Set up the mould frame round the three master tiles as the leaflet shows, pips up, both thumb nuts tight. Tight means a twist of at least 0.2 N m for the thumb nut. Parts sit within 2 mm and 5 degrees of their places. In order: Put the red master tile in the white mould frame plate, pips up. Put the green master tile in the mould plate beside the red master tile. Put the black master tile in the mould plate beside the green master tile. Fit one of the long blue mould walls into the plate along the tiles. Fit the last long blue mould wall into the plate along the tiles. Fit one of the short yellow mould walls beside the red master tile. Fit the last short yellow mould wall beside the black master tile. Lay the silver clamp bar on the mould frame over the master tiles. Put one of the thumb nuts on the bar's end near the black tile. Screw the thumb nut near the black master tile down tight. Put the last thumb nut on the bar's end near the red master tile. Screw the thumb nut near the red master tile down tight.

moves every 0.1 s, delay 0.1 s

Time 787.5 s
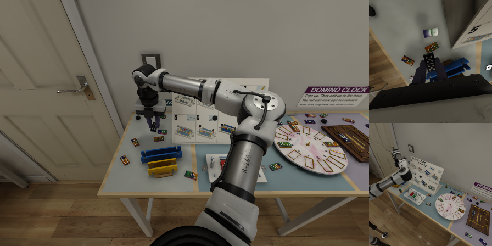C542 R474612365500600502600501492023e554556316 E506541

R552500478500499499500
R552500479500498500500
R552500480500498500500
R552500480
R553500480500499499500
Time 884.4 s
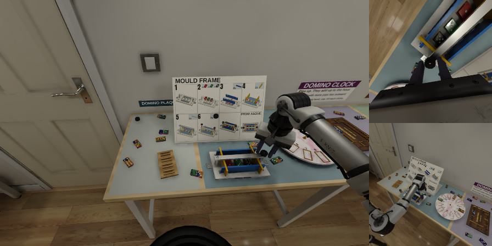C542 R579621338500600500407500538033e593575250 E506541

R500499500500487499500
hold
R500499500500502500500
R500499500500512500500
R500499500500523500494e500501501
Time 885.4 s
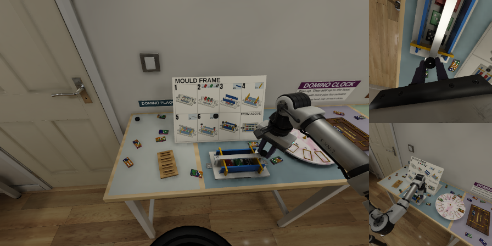C542 R579621338500600499461501592024e593573250 E506541

R499499501500554500500
R499499501501554500500
R499499501501553500500
R498499502501553500500
R499499502501554500500
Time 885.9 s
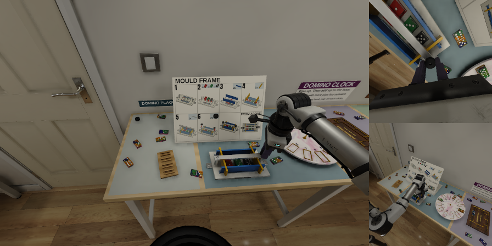C542 R579621337500600499555501584024e593569249 E506541

R499499503501554500500
R499499503501553500500e499494501
R499499503501553500500
R499499503501554500500
R500499503501554500500
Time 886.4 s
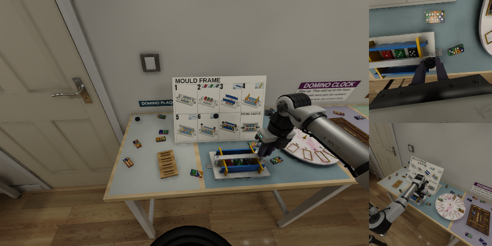C542 R579621337500600499600500501024e592565249 E506541

R500499503501553500500
R500499504501553500500
R500499504501554500500
R501499503501554500500e498492501
R501499503501554499500
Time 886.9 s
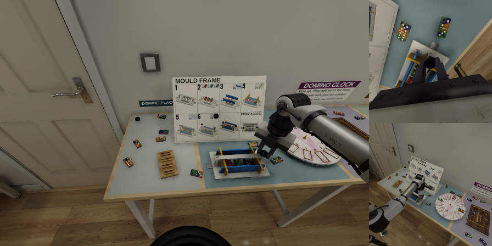C542 R579621337500600499564500424024e591561249 E506541

R501500503501554499500
R501500503501553499500
R501500503501553499500
R501500502501554499500
R501500502500554499500
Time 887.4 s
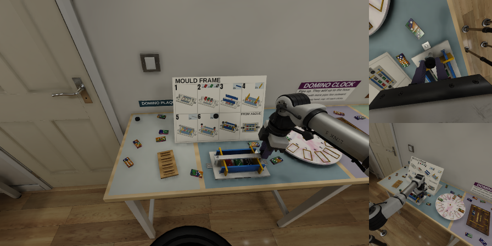C542 R579621337500600500473500404024e590555249 E506541

R501500502500552500500
R501500501501545500500e496490501
R501499501500535499500
R501499501500520500500
hold
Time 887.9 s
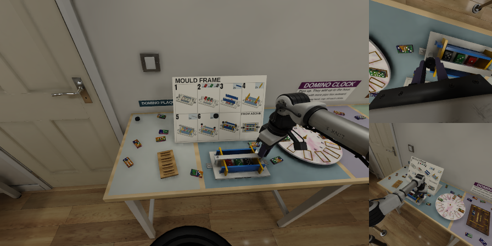C542 R579621337500600499412500452024e588549249 E506541

hold
R500499501501499500510
R500499501501497500509
R500499501500491500500
R501499501500483499500
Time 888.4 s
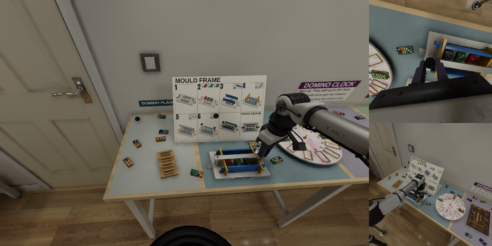C542 R579621338500600500412500452024e587548249 E506541

R501499501500468499500
R500501500500454500500
R500501499500447500500
R500500500500446500500
R500500500500446500500e505516499
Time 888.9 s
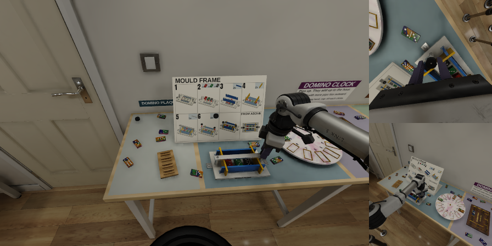C542 R579621338500600500466500406033e589553249 E506541

R500500500500446500500
R500501499500446499500
R500500500500445499500
R500500500499445500500
R500500500500446500500
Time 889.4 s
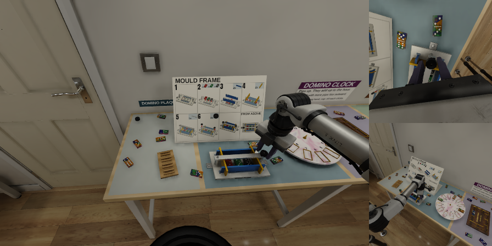C542 R579621338500600500561500420033e591560248 E506541

R500500500500446500500
R500500500500446499500
R500500500500446499500
R500500500500446500500
R500500500500446500500
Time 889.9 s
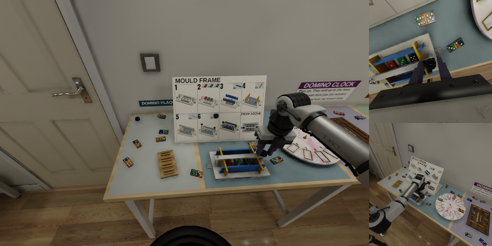C542 R579621338500600500600500507033e592565249 E506541

R500500500500445500500e502513502
R500501500500445500500
R500500500500446500500
R500500500500446499500
R500500500500446499500
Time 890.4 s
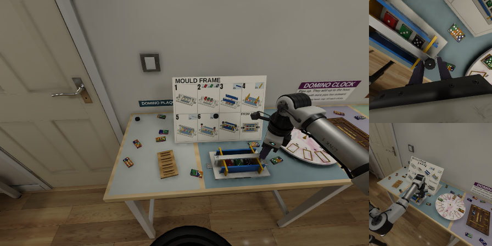C542 R579621338500600500549500587033e593570249 E506541

R500500500499446499500
R500500500499447500500
R500500500500451500500
R500500500500458500485
R500500499500473500500
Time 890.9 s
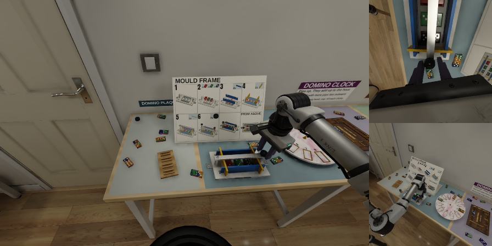C542 R579621338500600500458500591033e593573250 E506541

R500500500500487500500
hold
R500500501500503500500
R500500501500513500500
R500500501500524500494
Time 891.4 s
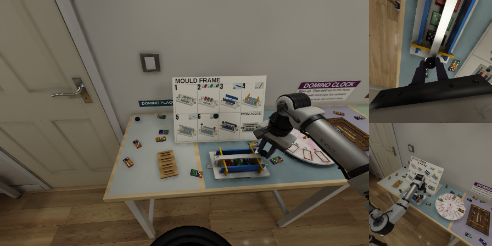C542 R579621338500600499445501584024e593574250 E506541

R499500501500538500500
R499500501500549500500
R499500501500554500500
R499500501501556500500e500498499
R499500502501556500500
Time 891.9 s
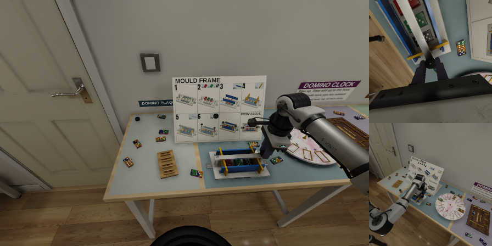C542 R579621337500600499519501598024e593571249 E506541

R499500502501556500500
R499500502501556500500
R499500502501557500500
R499500502501557500500
R500500503501556500500
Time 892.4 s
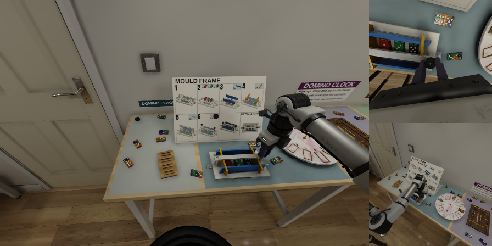C542 R579621337500600499593500536024e593568249 E506541

R500500503501556500500
R500500503501555500500
R500500503501547500500
R500500503501537500500
R500500503501522500500
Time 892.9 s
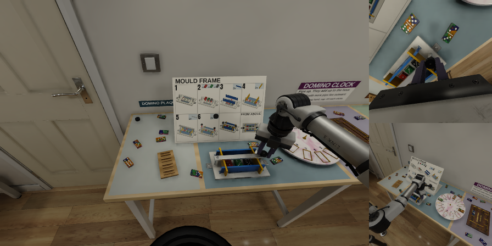C542 R579621337500600499585500448024e592564249 E506541

hold
hold
hold
R500500503501512500500
R500500503501523500500
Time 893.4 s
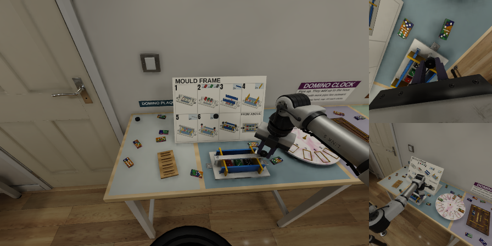C542 R579621337500600499577500437024e592563249 E506541

R500500503501527499500
R501500503501527499500
R501500503501524500500
R501500502501521500500
R501500502501519499500
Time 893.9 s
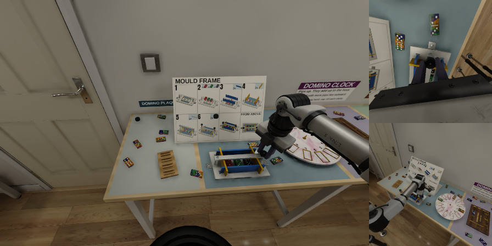C542 R579621337500600499541499409024e591560249 E506541

R500500502501517499500
R500500502501515500500
R500500502501514500500
R501500502501514500500
R500500502501514500500
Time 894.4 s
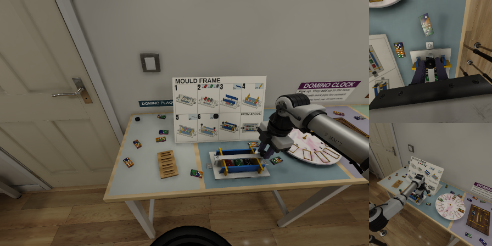C542 R579621337500600500518500402024e591558249 E506541

R500500502501513500500
R500500502501513500500
hold
hold
hold
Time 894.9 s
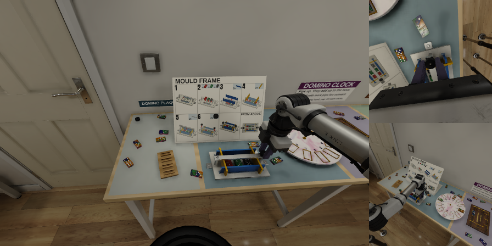C542 R579621337500600500505500400024e590557248 E506541

R500500502501503500510
R500500502501503500509
hold
hold
hold
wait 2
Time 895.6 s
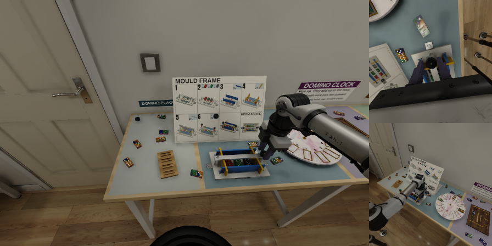C542 R579621338500600500503500400033e590557248 E506541

hold
R500494500
R498488500500499500505
R488484503500493500500
R476484506500486500514
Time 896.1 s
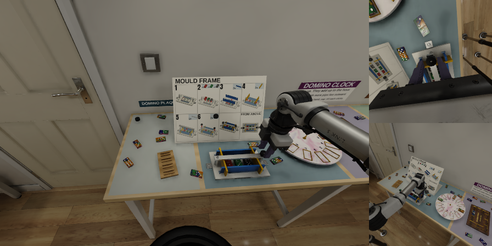C542 R577617338500600501506501400033e590555249 E506541

R461488509499478500500
R451492512500471500520e498501524
R446495513500468500500e498504528
R445495513500468500500
R445495513500468500500
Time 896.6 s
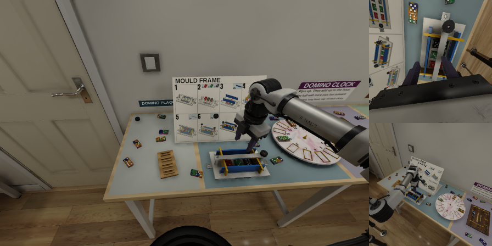C542 R555613343500600500549500413053e589554258 E506541

R445495514500468500500
R446495514500468500500
R446495513500468500500
R446496513500468500500
R445496514500468501500
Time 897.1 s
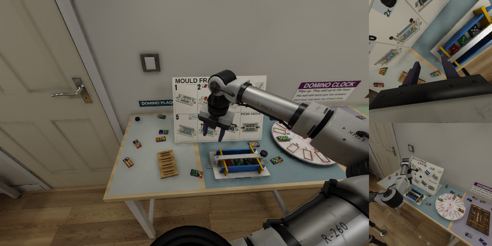C542 R527610350501600500589500455053e583554278 E506541

R446496515500469501500
R446496515500469500500
R446496516500468500500e471506543
R447497517500468500500e468508542
R447498518500468501500
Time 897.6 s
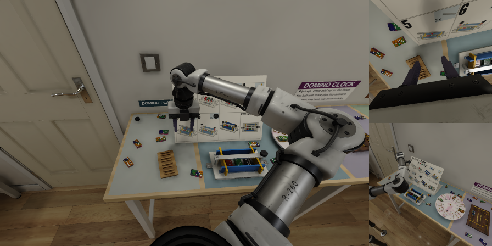C542 R495607360500600500598500518053e566556305 E506541

R448498520501468500500
R449500523501468500500
R451502526500468500500
R454504531500468501500
R457506535501468501500
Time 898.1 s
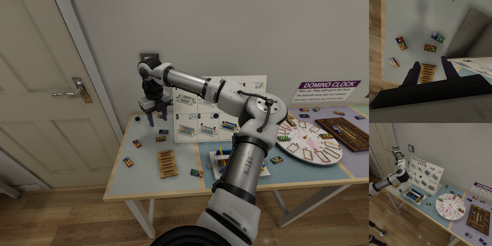C542 R471607371500600499575500566053e548558321 E506541

R460508537501468500500
R462509539501468500500
R462510540501468500500
R462510540501469500500
R461511539501469500500
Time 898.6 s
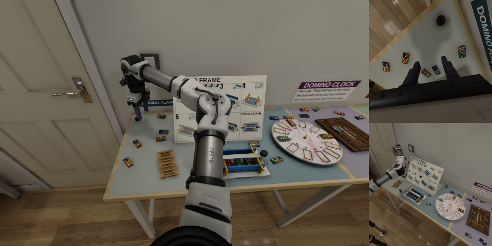C542 R449612391500600499525501597053e521563333 E506541

R463514536501470501500
R475524525501480501500
R489534512501491500500
R499530505501497500500
R500520502
